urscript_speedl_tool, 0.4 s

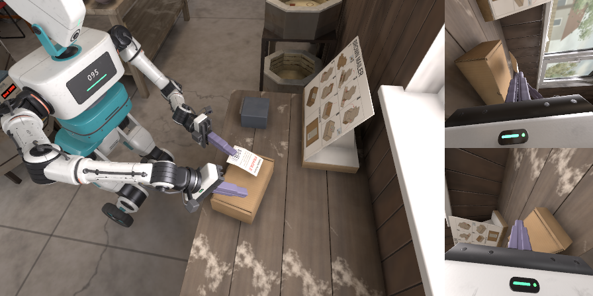R 8 722 392, 75 64 13, -63 77 -11, 0. L -20 737 556, 73 8 -68, 8 -100 -3, 0. Base. Camera 1634, -6 79 62, 100 7 0

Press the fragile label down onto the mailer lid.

speedl(in_tool([0.000, 0.000, 0.000, 0.00, 0.00, 0.00]), a=5) # right
rq_move(255) # right
speedl(in_tool([-0.087, -0.006, 0.064, 0.04, -0.07, 0.01]), a=5) # left
rq_move(255) # left
set_base([0.000, 0.000, 0.000])
